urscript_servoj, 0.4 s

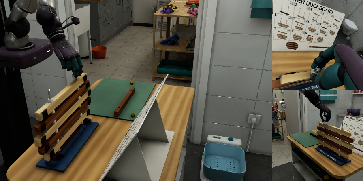R joints -13 32 -60 110 76 33 -56, 497 -252 271, 7 10 -99, 82 -57 0, 8, tips 15 34 124, 24 57 125, 7 59 125, -10 43 56, -22 42 51. Torso joints 752. Base. Camera 1011 -1160 689, -26 86 -44, 96 28 0
servoj([-0.2194, 0.5651, -1.0458, 1.9154, 1.3200, 0.5782, -0.9825])
rq_move(232)
set_thumb([0.015, 0.034, 0.124])
set_index([0.024, 0.057, 0.125])
set_middle([0.007, 0.059, 0.125])
set_ring([-0.010, 0.043, 0.056])
set_little([-0.022, 0.042, 0.051])
set_torso([0.752])
set_base([0.000, 0.000, 0.0000])

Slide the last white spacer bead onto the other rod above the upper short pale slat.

servoj([-0.1840, 0.5843, -1.0006, 1.9319, 1.3962, 0.5556, -1.0581])
rq_move(255)
set_thumb([0.016, 0.047, 0.120])
set_index([0.023, 0.052, 0.123])
set_middle([0.006, 0.052, 0.122])
